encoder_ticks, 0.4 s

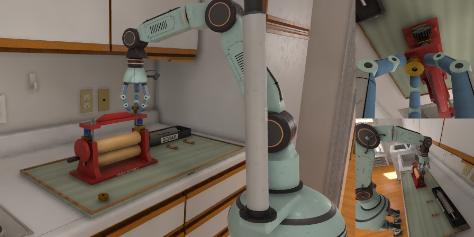R joints -11 16 85 -1 73 -121, 490 96 223, -1 0 -100, -67 74 1, 34, tips 0 -25 147, 22 13 146, -22 13 147. Torso joints 292. Base. Camera -379 868 426, 63 -75 -21, -76 -65 4
1920,2233,3014,2034,2876,675,34,0,-25,147,22,13,146,-22,13,147,292,0,0,2048

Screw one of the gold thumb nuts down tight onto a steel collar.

1920,2231,3017,2034,2872,161,23,0,-21,147,16,9,146,-17,10,147,292,0,0,2048
